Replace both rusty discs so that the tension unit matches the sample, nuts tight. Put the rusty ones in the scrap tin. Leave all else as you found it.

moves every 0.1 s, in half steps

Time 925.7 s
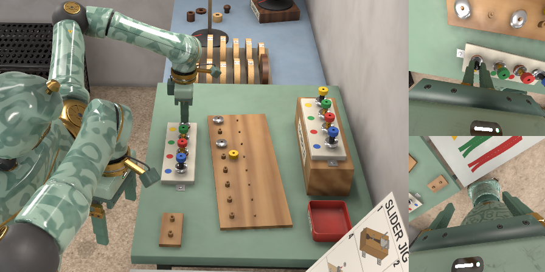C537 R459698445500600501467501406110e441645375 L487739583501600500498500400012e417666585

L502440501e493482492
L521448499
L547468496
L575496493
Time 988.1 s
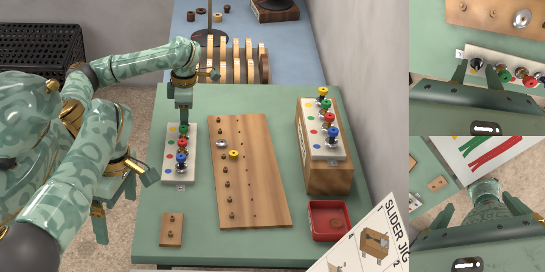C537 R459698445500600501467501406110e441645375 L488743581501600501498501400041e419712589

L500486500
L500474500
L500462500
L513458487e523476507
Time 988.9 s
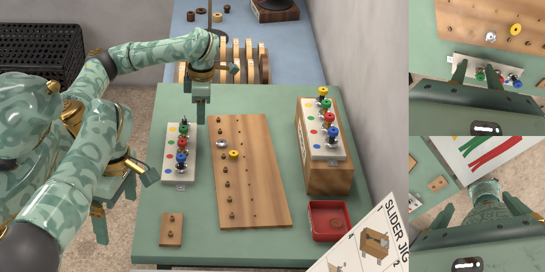C537 R459698445500600501467501406110e441645375 L501732569500600501498501400041e433702590

L588506421
L585520424
L579532432
L558536451
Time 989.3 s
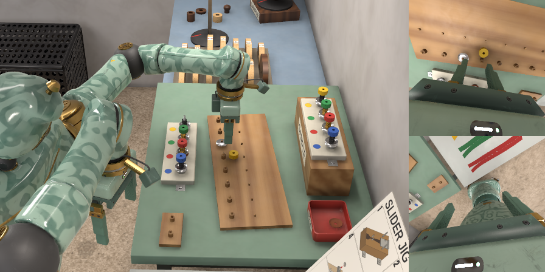C537 R459698445500600501467501406110e441645375 L518737554499600501498501400041e452696586

L531536473
L512524490
hold
hold
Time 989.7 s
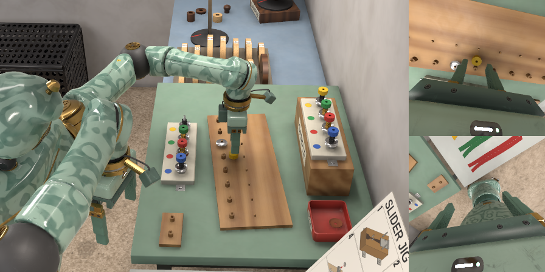C537 R459698445500600501467501406110e441645375 L521741552500600500498500400041e456695584

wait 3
L498500499
hold
hold
L497506501
L497516501
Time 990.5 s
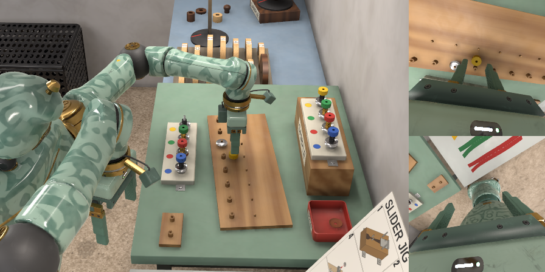C537 R459698445500600501467501406110e441645375 L521742552500600500498500400041e455695584

L497524501
L498528499
L498526499
L500520500
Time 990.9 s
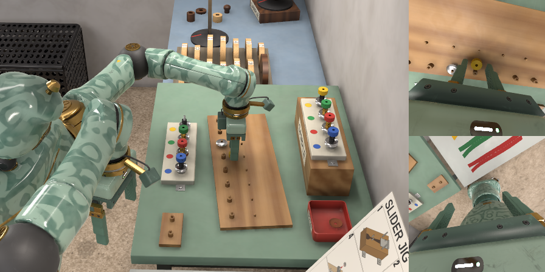C537 R459698445500600501467501406110e441645375 L520747552500600500498500400041e455696585

L500512500
L498506499
hold
hold
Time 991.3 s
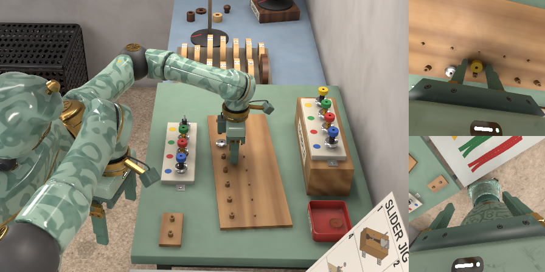C537 R459698445500600501467501406110e441645375 L520749552500600500498500400041e455696585

L500498500
L500498500500498500468
hold
hold
hold
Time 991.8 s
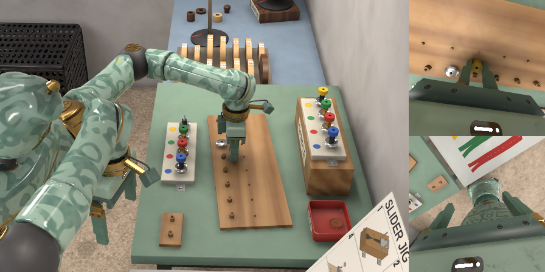C537 R459698445500600501467501406110e441645375 L521749552500600500498500400024e455696585

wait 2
L498492499
L498484499
L500474500
L499466502500498500500
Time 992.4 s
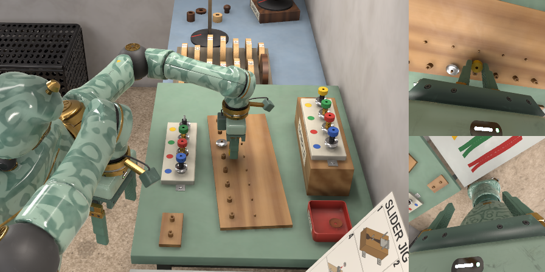C537 R459698445500600501467501406110e441645375 L521746552500600500498500400024e455696585

L490462506500478500500
L479462516500452500500
L468462529500422500500
L457466537499402502500
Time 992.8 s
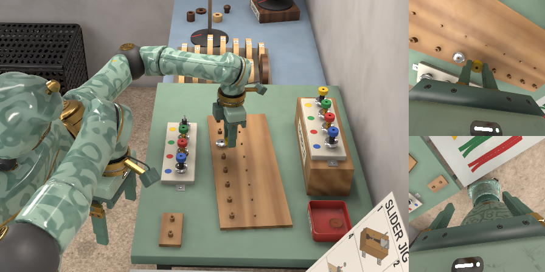C537 R459698445500600501467501406110e441645375 L517738555501600500530500405024e451697586

L450468542499392502500
L448472546500392500500
L445474548502390501500
L446478547501394503500
